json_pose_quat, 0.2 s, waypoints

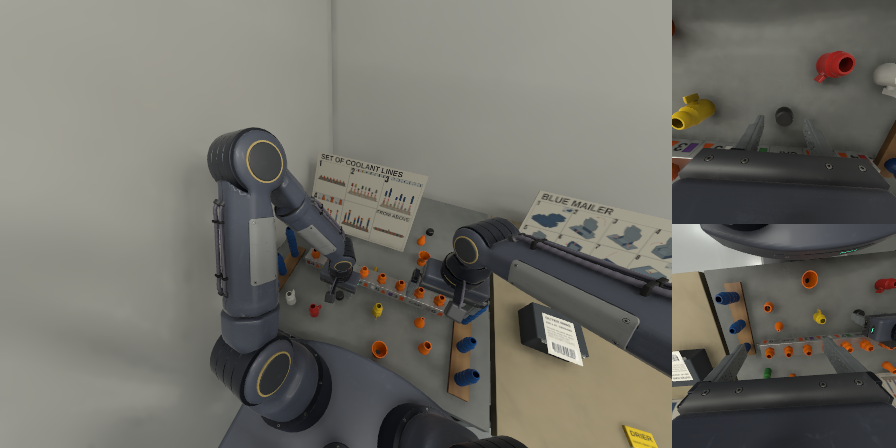R 320 -95 243, 0 0 -100, 0 100 0, 110. L 338 148 45, 0 0 -100, 0 100 0, 56. Base. Camera 44 32 742, 60 26 -75, 40 -92 0
{"right": {"position": [0.320, -0.095, 0.243], "rotation": [0.001, 0.000, -1.000, 0.000], "gripper": 0.110}, "left": {"position": [0.338, 0.148, 0.045], "rotation": [0.000, 0.001, -1.000, -0.001], "gripper": 0.056}, "base": [0.000, 0.000, 0.000]}

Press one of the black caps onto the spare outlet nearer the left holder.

{"right": {"rotation": [0.000, 0.000, -1.000, 0.000]}, "left": {"rotation": [0.001, 0.000, -1.000, 0.000]}, "base": [0.001, 0.000, 0.001]}
